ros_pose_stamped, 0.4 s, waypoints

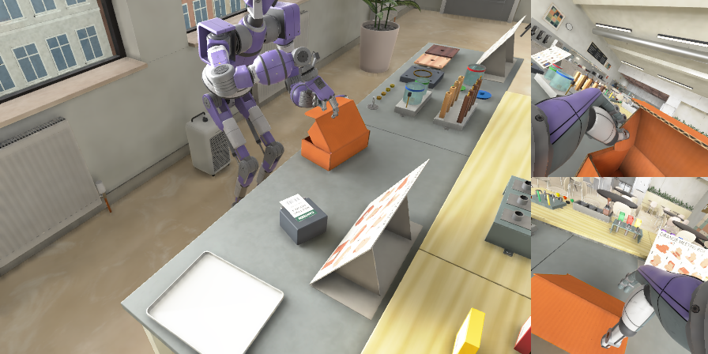R 584 -87 229, -8 20 -98, 99 -4 -9, 89, tips 15 -5 124, 24 99 125, 7 99 125, -10 40 66. L 574 108 129, 93 -27 -26, -35 -88 -33, 0, tips 19 -38 125, 28 -55 127, 6 -47 122, -10 -43 56. Base. Camera 1370 -1135 925, -58 53 -62, 69 72 -3
right_pose: {position: {x: 0.5841, y: -0.0875, z: 0.2289}, orientation: {x: -0.719, y: -0.686, z: -0.040, w: 0.103}}
right_gripper: {position: 0.0886}
right_thumb: {thumb_x: 0.0151, thumb_y: -0.0049, thumb_z: 0.1243}
right_index: {index_x: 0.0238, index_y: 0.0988, index_z: 0.1255}
right_middle: {middle_x: 0.0066, middle_y: 0.0985, middle_z: 0.1251}
right_ring: {ring_x: -0.0098, ring_y: 0.0403, ring_z: 0.0656}
left_pose: {position: {x: 0.5737, y: 0.1079, z: 0.1291}, orientation: {x: -0.754, y: 0.247, z: -0.608, w: 0.022}}
left_gripper: {position: 0.0000}
left_thumb: {thumb_x: 0.0191, thumb_y: -0.0378, thumb_z: 0.1249}
left_index: {index_x: 0.0276, index_y: -0.0545, index_z: 0.1266}
left_middle: {middle_x: 0.0057, middle_y: -0.0472, middle_z: 0.1217}
left_ring: {ring_x: -0.0100, ring_y: -0.0430, ring_z: 0.0557}
base: {forward: 0.0000, left: 0.0000, turn_left: 0.000}

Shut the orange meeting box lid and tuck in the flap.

right_pose: {position: {x: 0.5805, y: -0.0507, z: 0.2286}, orientation: {x: -0.661, y: -0.736, z: 0.081, w: 0.119}}
right_gripper: {position: 0.0890}
right_thumb: {thumb_x: 0.0150, thumb_y: -0.0046, thumb_z: 0.1243}
right_index: {index_x: 0.0233, index_y: 0.0990, index_z: 0.1254}
right_middle: {middle_x: 0.0066, middle_y: 0.0990, middle_z: 0.1252}
right_ring: {ring_x: -0.0098, ring_y: 0.0403, ring_z: 0.0657}
left_pose: {position: {x: 0.5741, y: 0.1069, z: 0.1259}, orientation: {x: -0.753, y: 0.257, z: -0.605, w: 0.023}}
left_thumb: {thumb_x: 0.0091, thumb_y: -0.0608, thumb_z: 0.1149}
left_index: {index_x: 0.0206, index_y: -0.0375, index_z: 0.1196}
left_middle: {middle_x: 0.0057, middle_y: -0.0452, middle_z: 0.1207}
left_ring: {ring_x: -0.0100, ring_y: -0.0431, ring_z: 0.0556}
